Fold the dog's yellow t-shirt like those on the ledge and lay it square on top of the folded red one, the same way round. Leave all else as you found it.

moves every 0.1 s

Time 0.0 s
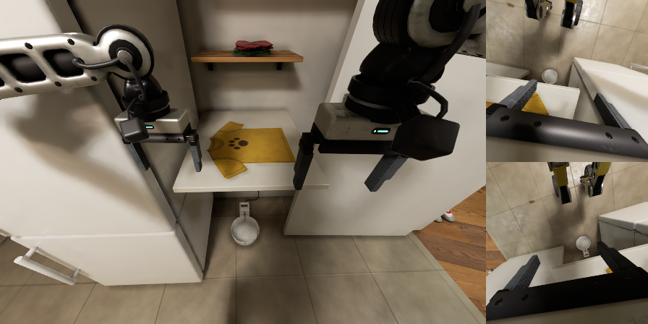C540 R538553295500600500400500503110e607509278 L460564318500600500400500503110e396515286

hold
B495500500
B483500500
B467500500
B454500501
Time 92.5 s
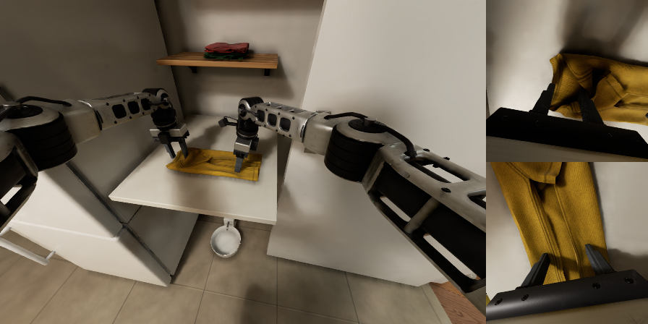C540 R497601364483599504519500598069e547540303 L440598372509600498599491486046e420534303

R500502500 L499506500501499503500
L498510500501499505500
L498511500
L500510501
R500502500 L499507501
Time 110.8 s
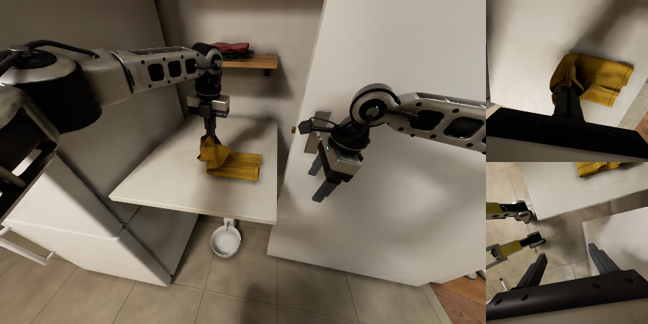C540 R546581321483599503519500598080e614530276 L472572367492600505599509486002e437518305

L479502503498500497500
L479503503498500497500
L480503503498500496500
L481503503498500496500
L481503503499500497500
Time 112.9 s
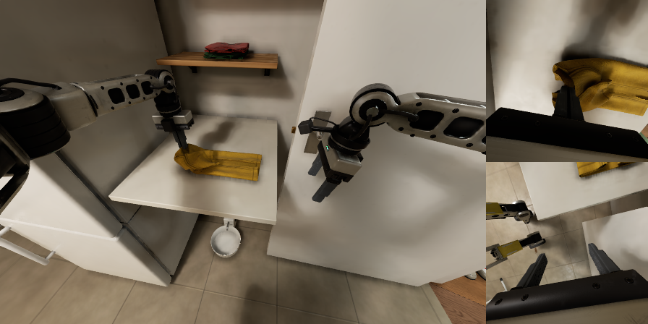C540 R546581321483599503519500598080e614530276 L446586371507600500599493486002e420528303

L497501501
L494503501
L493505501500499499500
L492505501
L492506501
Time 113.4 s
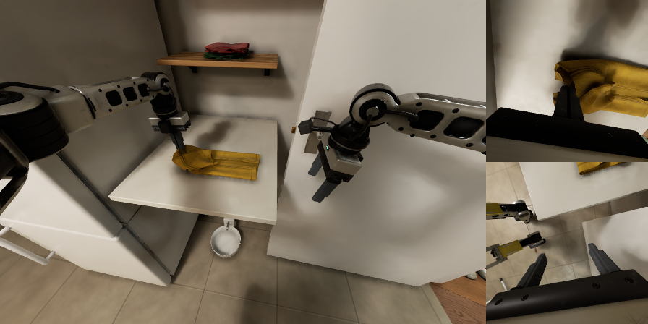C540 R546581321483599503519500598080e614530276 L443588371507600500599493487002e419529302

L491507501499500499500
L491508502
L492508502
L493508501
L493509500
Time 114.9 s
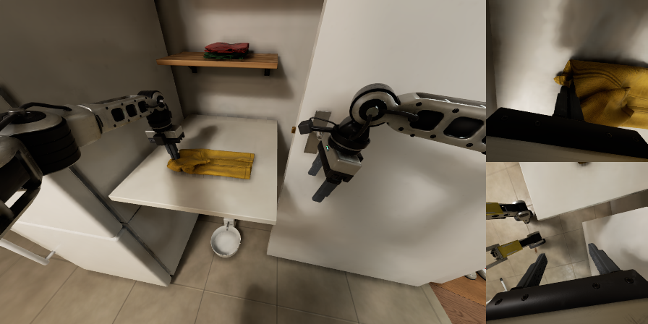C540 R546581321483599503519500598080e614530276 L435600373507600499599493487002e420536303

L500500500
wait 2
L500502499501500501500
L499504499501500502510
L498503499500500502507
L496502500500500501506
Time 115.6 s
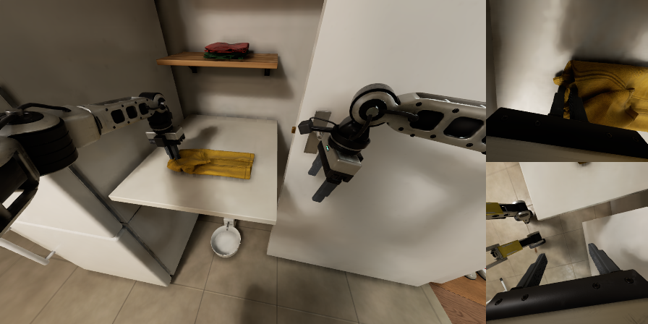C540 R546581321483599503519500598080e614530276 L434601372505600500599495487009e419536302

L495501501
L494500501500500500515
L494500501
L494500501500500500508
L495500500
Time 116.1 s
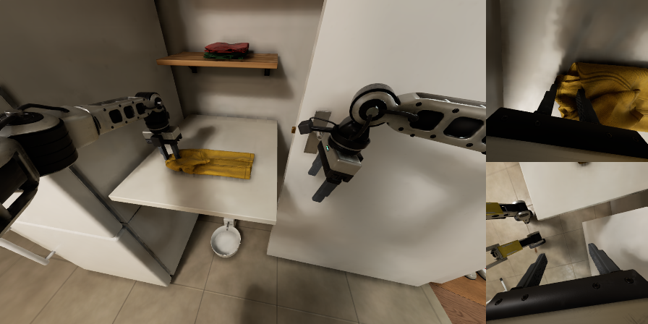C540 R546581321483599503519500598080e614530276 L431601373505600500599495487036e419536302

L496499500
L497493501
L498486501
L499478500500500501500
L500472500500500502500
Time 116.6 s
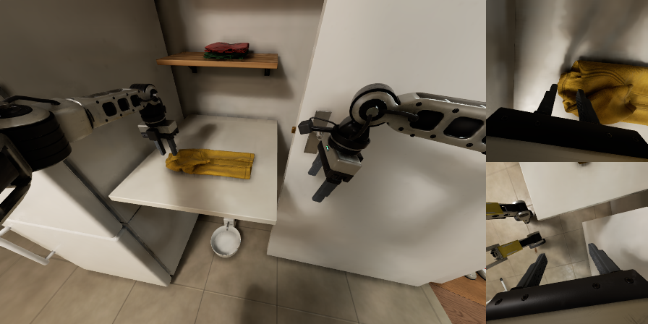C540 R546581321483599503519500598080e614530276 L430594373504600500599496487036e418534302

L503468498500500503500e498478497
L505468496501500504500
L504476496
L504486496
L502494498499500500500
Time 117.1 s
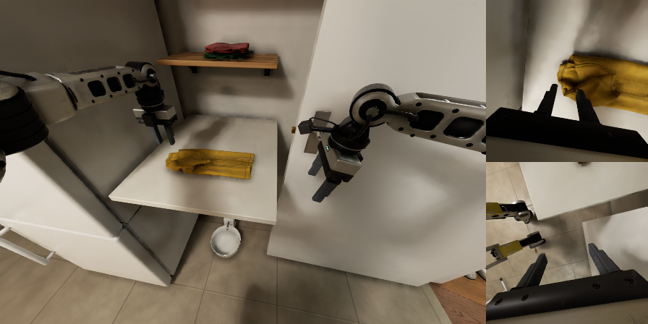C540 R546581321483599503519500598080e614530276 L432581371500600501599500487036e416525300

hold
L501500500
hold
R498500500
R491500502500499500500 L499500499502501500500
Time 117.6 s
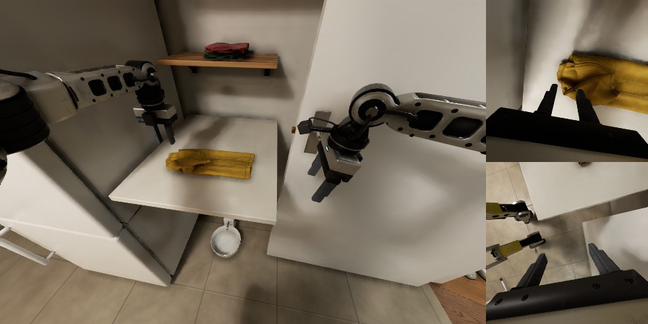C540 R546582321483599503519500598080e614530277 L432581371500600501599500487036e416524301

R483500505e490496512 L499501497503502499500
R478499508e484495517 L499501496503502499500
R475499510501499500497e482496518 L499500496504502499500
R474500511 L499500496504502498500
R472499512 L499500495505503498503
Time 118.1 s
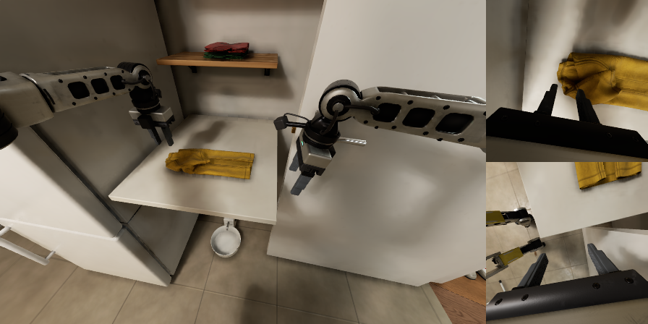C540 R533581326483599503517500598077e605528286 L432581369502600508598499482037e408523297

R471500514500499500500 L499500495505503499500
R471500516 L499500495505503498500
R471500517500499501500 L498501494505503498500
R471500518500499501497 L498500494506503498500
R472500520501499500500 L499500494506504498500
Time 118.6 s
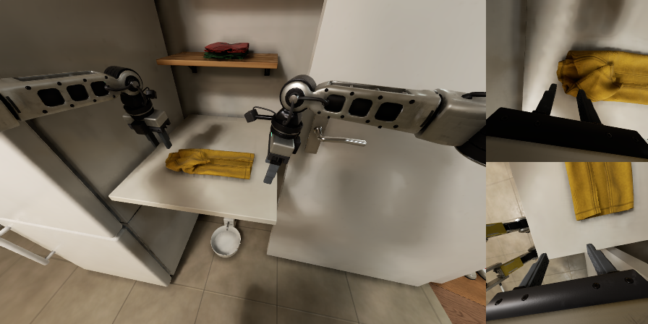C540 R516581335483598502516500599074e590528296 L431581366506598519597498476039e399523290

R473501523501499500500 L499500493506504498500
R473504527 L498501493506503498500
R474506531 L498500494506503498500
R476508534 L498500494506504498500
R478510535501500500497 L499500493506504498500
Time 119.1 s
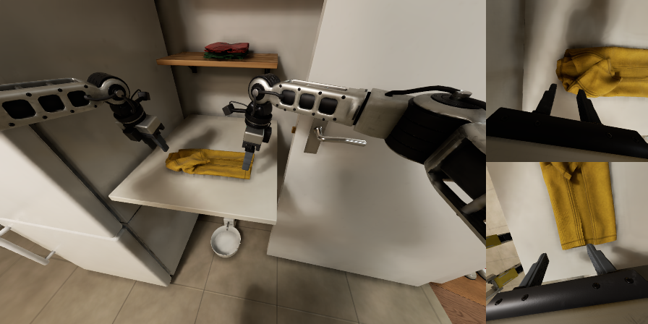C540 R502584351483598502515500599074e569530303 L430581362511595530595498469039e391524283

R481512533 L499500493506504498500
R484513529 L499500494506503498500
R488513522 L499500494505503499500
R491512515 L499500494505503499500
R493512511 L499500494505503498500
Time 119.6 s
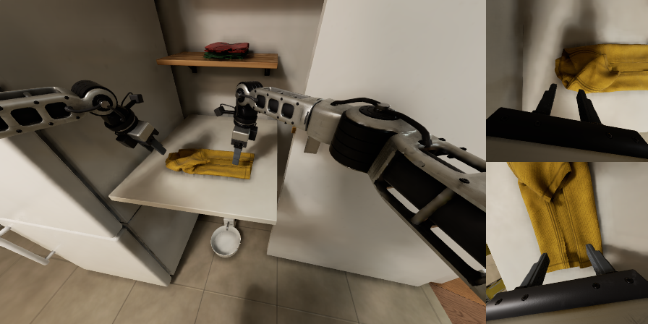C540 R495591364483598503515500599071e548534304 L429581359516591539593499463039e385526276

R494513508 L499500494505503498500
R495513505500500500500 L499500495504503499500
R497513504 L500500496504503499500
R498512503 L499500496503502499500
R499511501 L499500497503501499500
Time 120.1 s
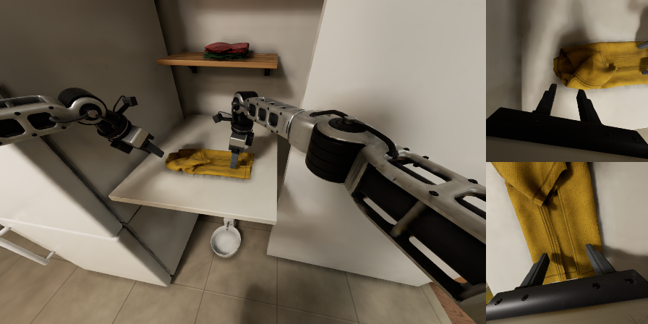C540 R493598366483598503515500599071e538538302 L429581356520587545591500459039e381528270

R500506501 L500499499502501499500
hold
L500500500
hold
R500500500
R500503500
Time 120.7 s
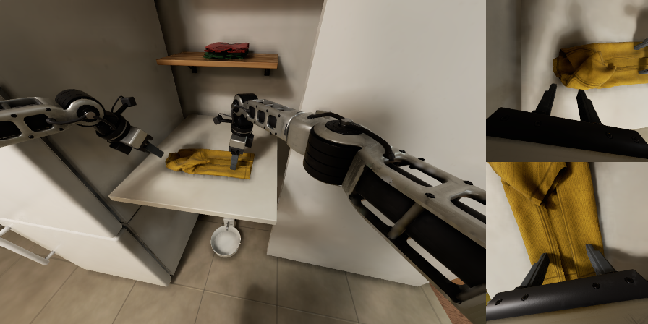C540 R493599366483598503515500599071e537539301 L429581356521586546591500458039e380528269

R500505500
R500506500
R500506500500500500497
R500505500
hold
